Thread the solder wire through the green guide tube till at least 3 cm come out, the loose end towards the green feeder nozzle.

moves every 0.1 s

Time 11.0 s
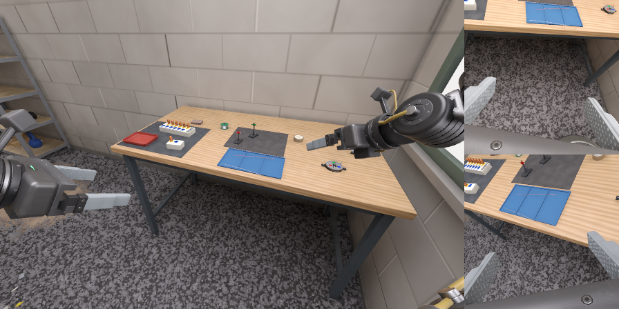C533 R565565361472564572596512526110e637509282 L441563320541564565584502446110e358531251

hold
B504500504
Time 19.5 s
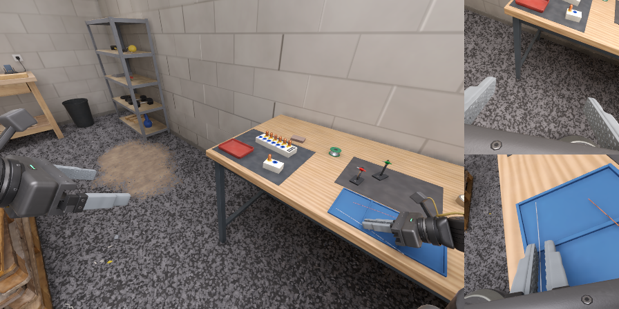C533 R606628348443559558576512563010e654555253 L441563320541564565584502446110e358531251

R500500500503499497500
R500501499505499494500
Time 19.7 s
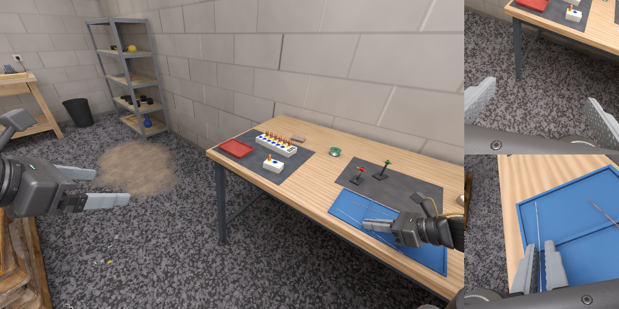C533 R606628348443559558576511564010e654555252 L441563320541564565584502446110e358531251

R500501499506500494500
R499502499505500495500
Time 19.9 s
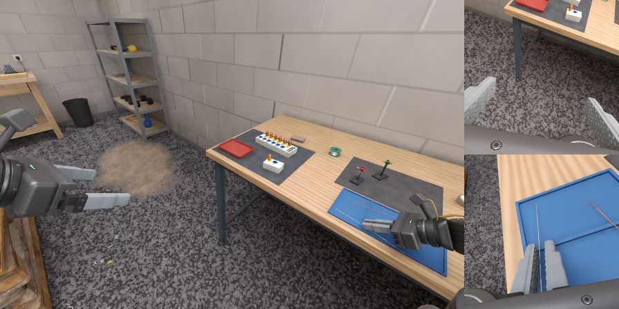C533 R606629348446559560576504565010e654555251 L441563320541564565584502446110e358531251

hold
R500502500
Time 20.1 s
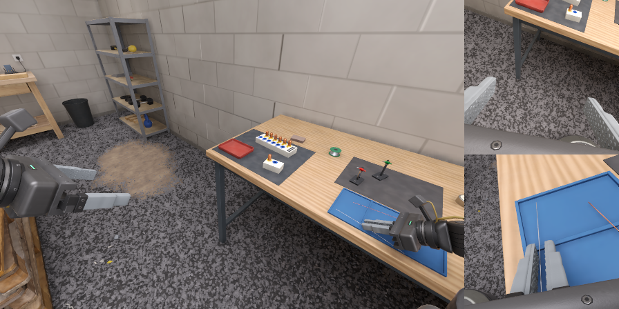C533 R606629348447558562576500565010e654555251 L441563320541564565584502446110e358531251

R500503500
R500500500
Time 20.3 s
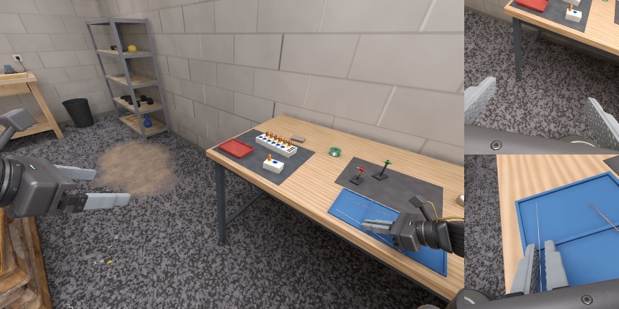C533 R606629348447558562576500565010e654555251 L441563320541564565584502446110e358531251

hold
hold
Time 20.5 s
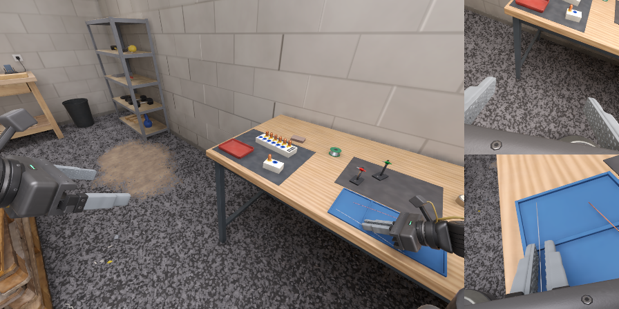C533 R606629348447558562576500565010e654555251 L441563320541564565584502446110e358531251

hold
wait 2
R499500500500500500490
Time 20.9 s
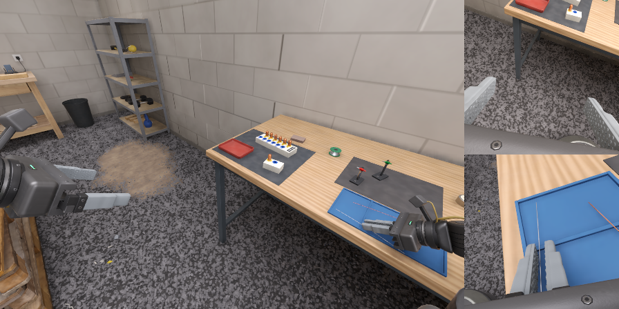C533 R606629348447558562576500565010e654555251 L441563320541564565584502446110e358531251

hold
hold
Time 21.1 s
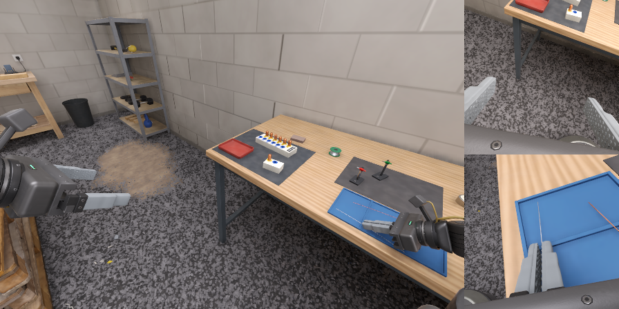C533 R606629348447558562576500565004e654555251 L441563320541564565584502446110e358531251

hold
hold
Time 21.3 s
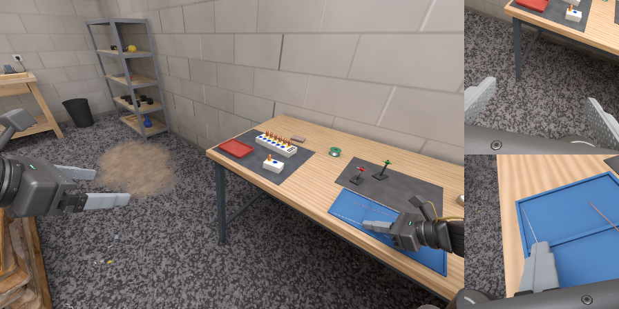C533 R606629348447558562576500565000e654555251 L441563320541564565584502446110e358531251

R500496500
R500491500
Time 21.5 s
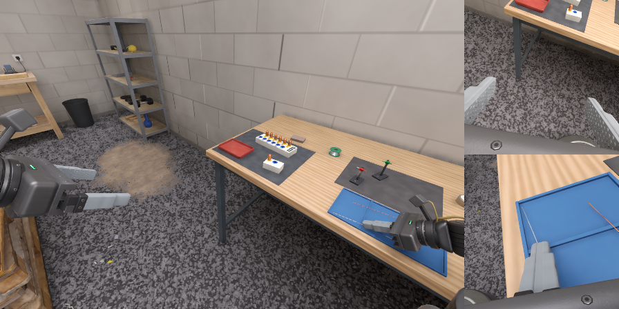C533 R606628348447558562576500565000e654555251 L441563320541564565584502446110e358531251

R500482500
R500475500
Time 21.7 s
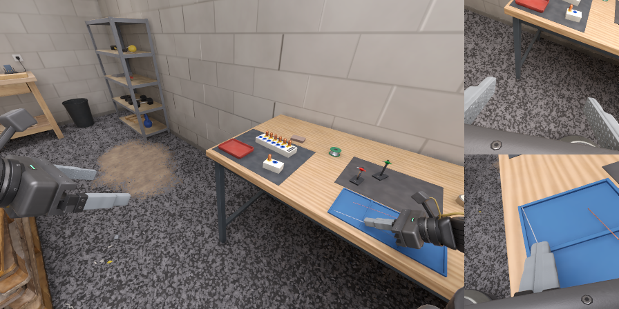C533 R606624348447558562576500565000e654554250 L441563320541564565584502446110e358531251

R500471501
R500473500
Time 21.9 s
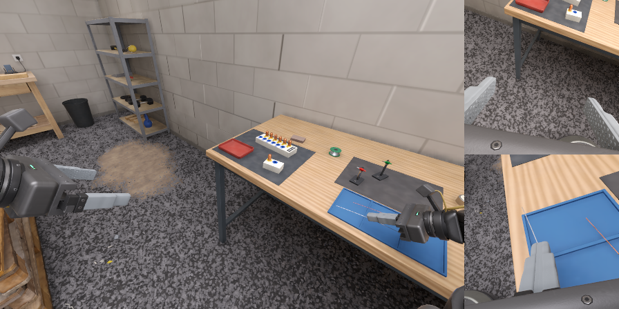C533 R606618348447558562576500565000e654551248 L441563320541564565584502446110e358531251

R500482500
hold
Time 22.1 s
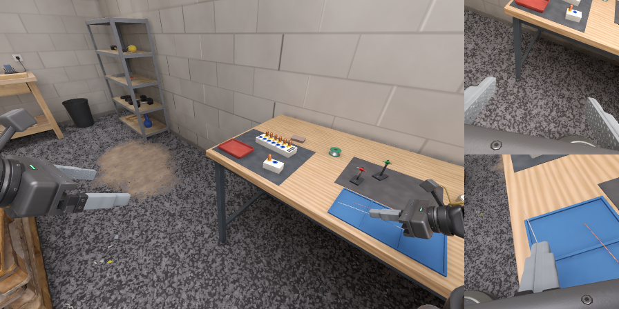C533 R606615348448559562576500565000e653549247 L441563320541564565584502446110e358531251

hold
hold
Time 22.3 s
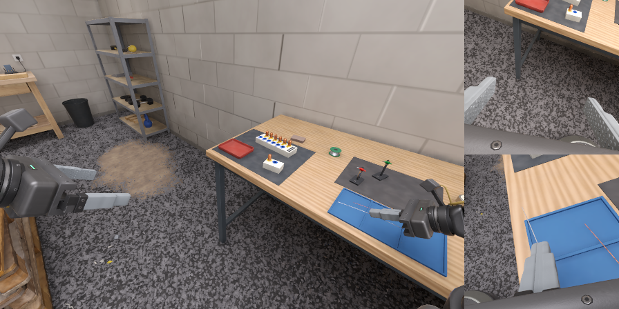C533 R606615348447559562576500565000e653549247 L441563320541564565584502446110e358531251

R505496503500501500500
R512492506499503499500
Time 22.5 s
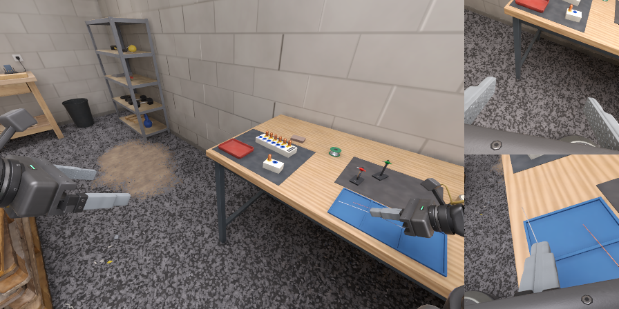C533 R608614348448559562577500564000e653549247 L441563320541564565584502446110e358531251

R524486511499506498500e499495500
R534480516499508498500e499495500
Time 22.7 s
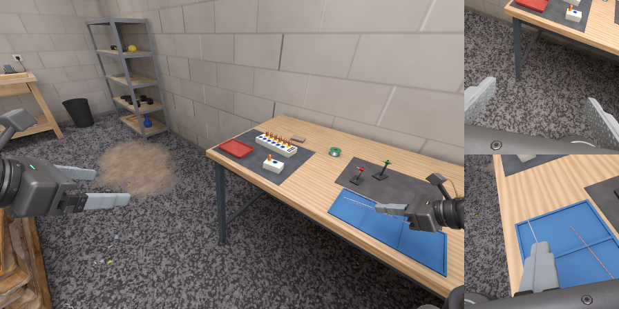C533 R613612351452560564580500560000e653548247 L441563320541564565584502446110e358531251

R543476519498510498500e499491502
R547475521497511498500e500490505
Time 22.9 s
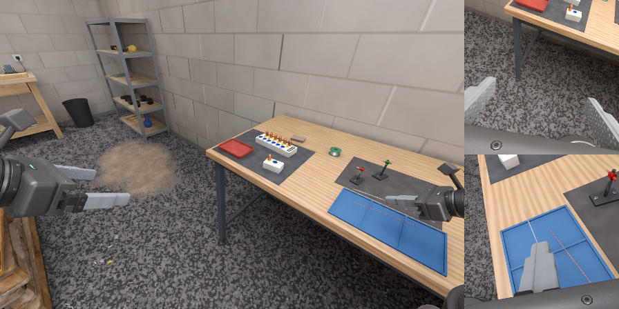C533 R622606355457562566584500555000e653546247 L441563320541564565584502446110e358531251

R550477522497511497500
R551481523498511497500
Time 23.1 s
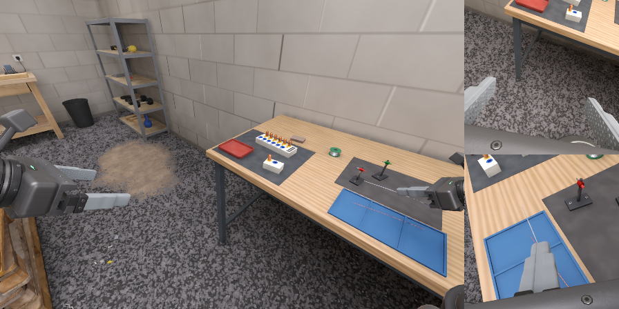C533 R629603358462563567587499550000e653545249 L441563320541564565584502446110e358531251

R552487524498511497500
R553491524498511497500
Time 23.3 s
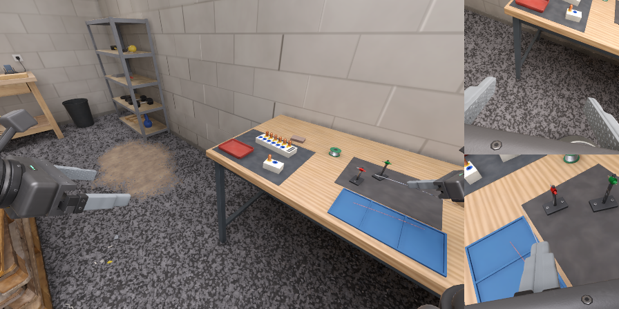C533 R642600364469565569591498542000e653543252 L441563320541564565584502446110e358531251

R554496524498511497500
R554499524499510497500e500502528
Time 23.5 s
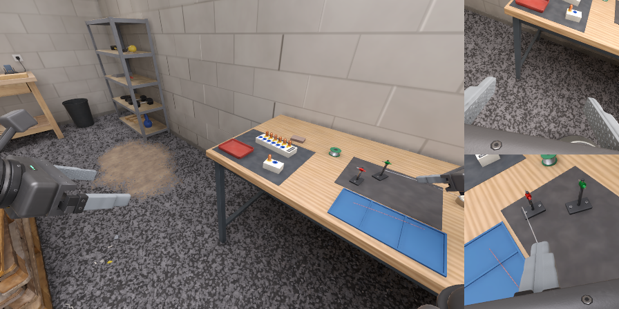C533 R650599368474566570593498537000e653542257 L441563320541564565584502446110e358531251

R552502524498511497500e500506530
R549503523498511497500
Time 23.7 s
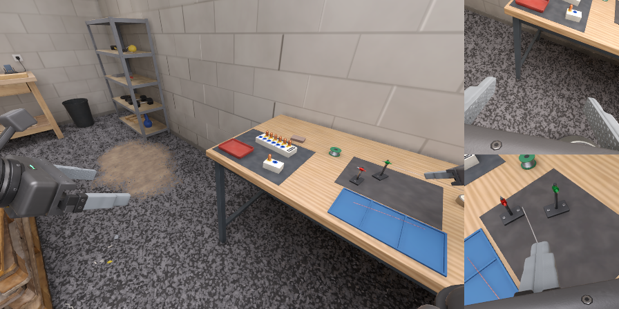C533 R661599372480568571595496530000e653543263 L441563320541564565584502446110e358531251

R539504520498509498500
R529506516499506498500
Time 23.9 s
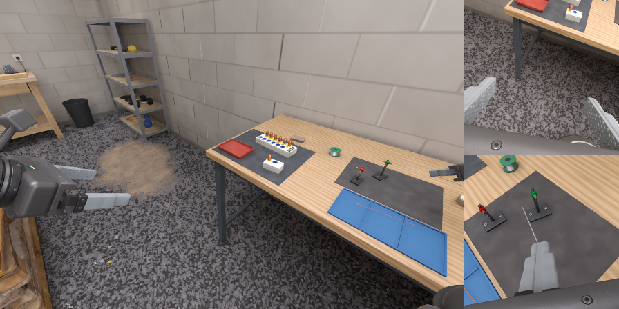C533 R669600377485569571597496524000e652543269 L441563320541564565584502446110e358531251

R518507515
R510509516
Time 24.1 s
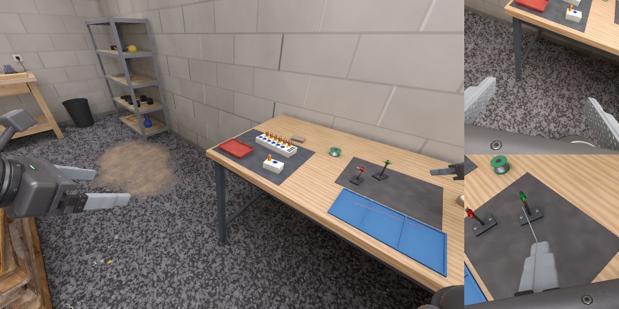C533 R674602380487569571597495522000e652544274 L441563320541564565584502446110e358531251

R503510515
R498510512
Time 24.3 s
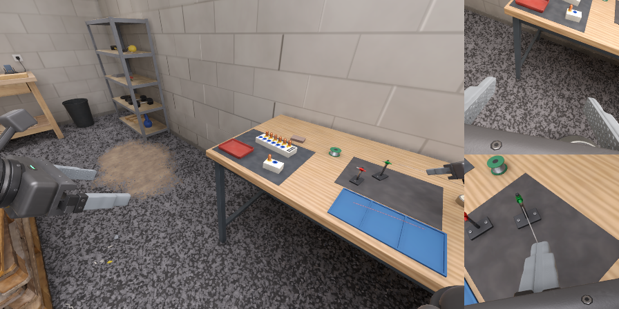C533 R674604383488569571597495522000e651546277 L441563320541564565584502446110e358531251

R497506507
hold
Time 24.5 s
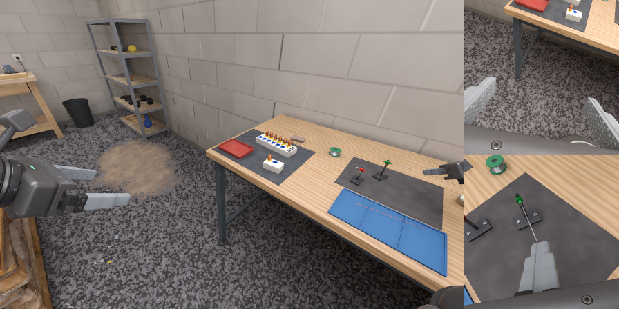C533 R674605385488569571597495522000e651547279 L441563320541564565584502446110e358531251

hold
hold
hold
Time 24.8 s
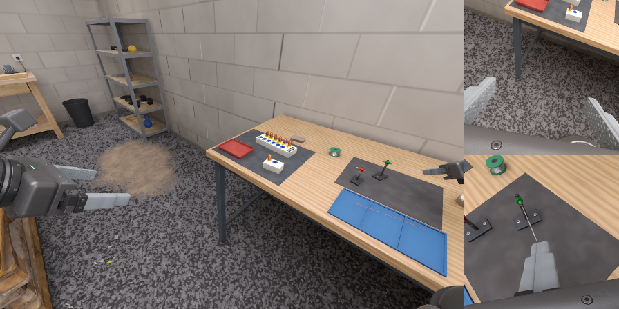C533 R674605385488569571597495522000e651547279 L441563320541564565584502446110e358531251

R499501502499500500500
R498503503
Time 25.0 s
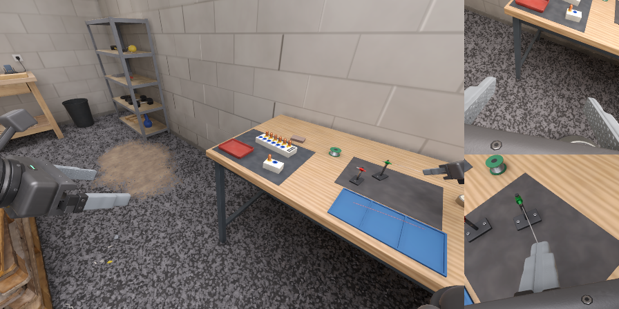C533 R674605385488569571597495522000e651547279 L441563320541564565584502446110e358531251

R498503504
R499502503
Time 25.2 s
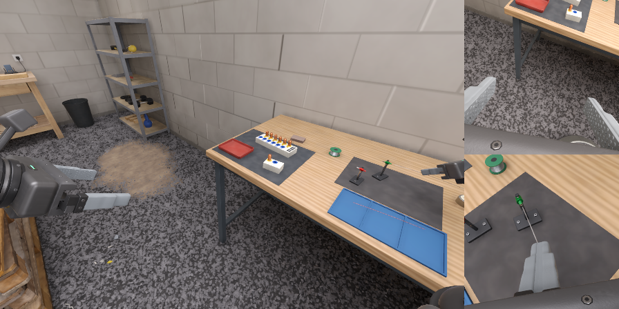C533 R673606385488570571597495522000e651547280 L441563320541564565584502446110e358531251

hold
hold
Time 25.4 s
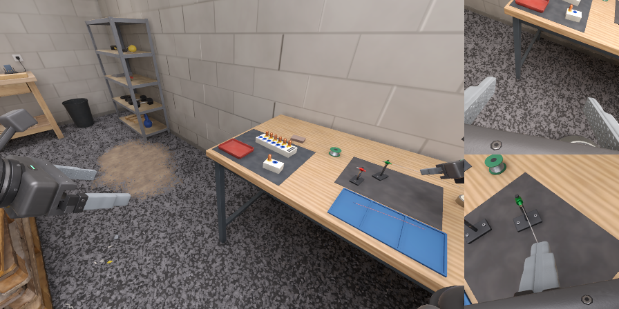C533 R673606386488570571597495522000e651548281 L441563320541564565584502446110e358531251

R499500500
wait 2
R499500501
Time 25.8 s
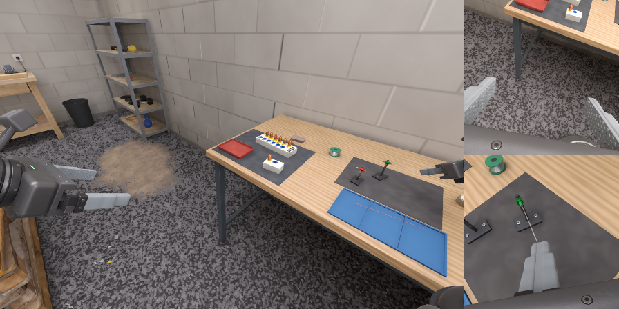C533 R673606386488570571597495522000e651548281 L441563320541564565584502446110e358531251

R499500501500499500500
R499501502
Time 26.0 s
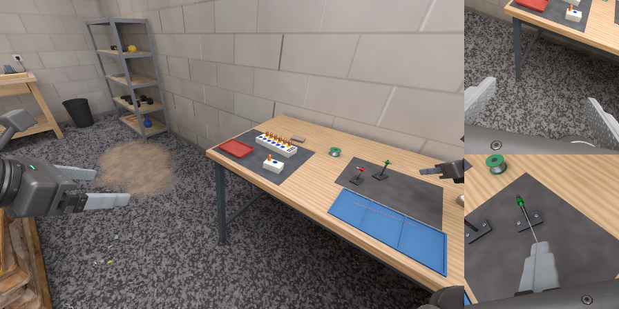C533 R673606387488570571597495522000e651548281 L441563320541564565584502446110e358531251

R499501503
R498501504
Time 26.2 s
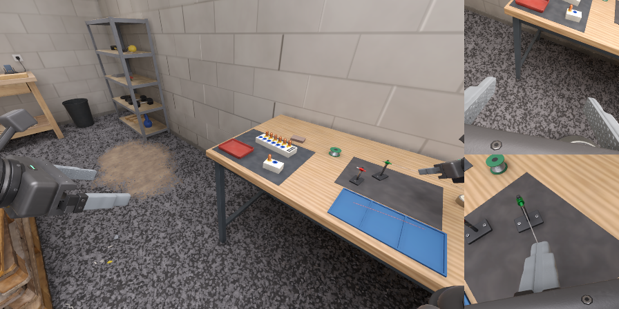C533 R672606387487570570597495523000e651548282 L441563320541564565584502446110e358531251

R498500504
R498500504
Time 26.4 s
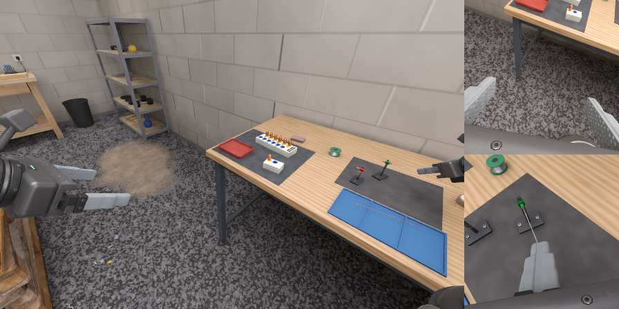C533 R672606388487570571597495523000e650548283 L441563320541564565584502446110e358531251

R498500503
R499501502
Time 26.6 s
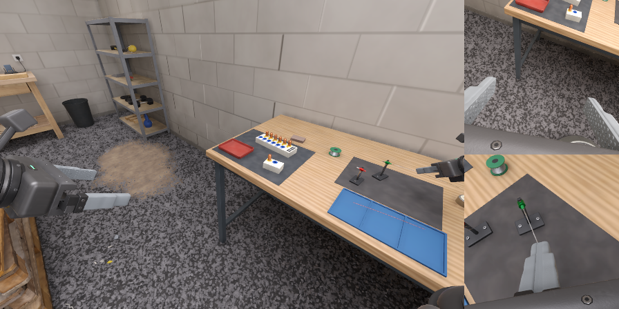C533 R672607389487570571597495523000e650548283 L441563320541564565584502446110e358531251

R499500501
hold
hold
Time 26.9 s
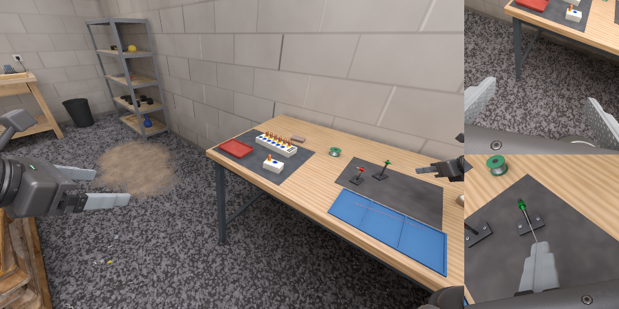C533 R671607389487570571597495523000e650549283 L441563320541564565584502446110e358531251

hold
R499501502
R498501504
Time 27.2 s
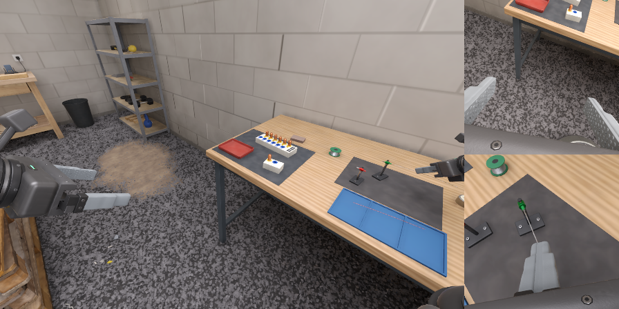C533 R671607389487570571597495523000e650549284 L441563320541564565584502446110e358531251

R497502507
R496502509
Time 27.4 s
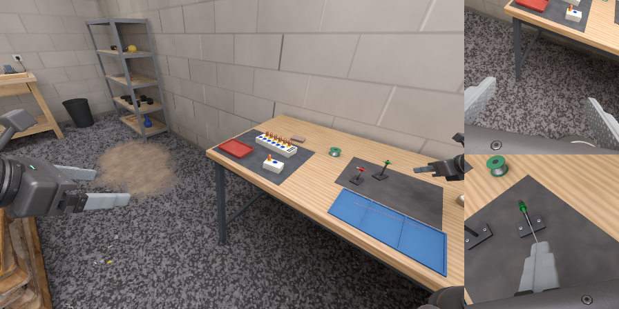C533 R671607391487570570597495523000e650549285 L441563320541564565584502446110e358531251

R495502510
R495502510
